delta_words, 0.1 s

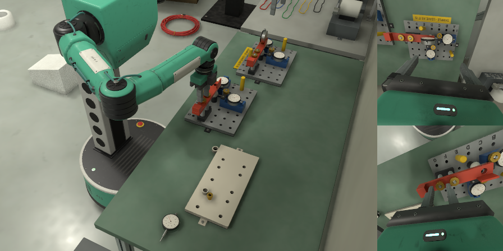R 53 889 1051, 0 100 0, 58 0 82, 32. L 392 754 1498, 0 100 0, 53 0 85, 110. Base. Camera 1028, 0 71 71, 100 0 0

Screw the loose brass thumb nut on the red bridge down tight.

R down 2 ccw 27 L down 1 B500500500
